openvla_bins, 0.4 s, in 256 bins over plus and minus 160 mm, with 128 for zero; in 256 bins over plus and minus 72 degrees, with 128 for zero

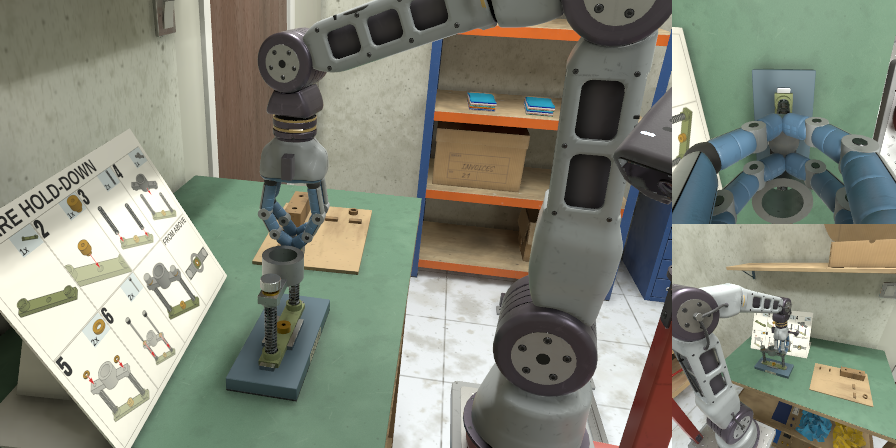R -61 15 862, -3 91 41, 99 9 -12, 0, tips 18 -7 145, 18 5 145, -18 6 145, -18 -6 145. Base. Camera 533, 3 -91 -42

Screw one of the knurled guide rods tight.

128 128 128 128 128 128 33 128 125 129 128 133 129 128 132 129 128 124 129 128 128 128
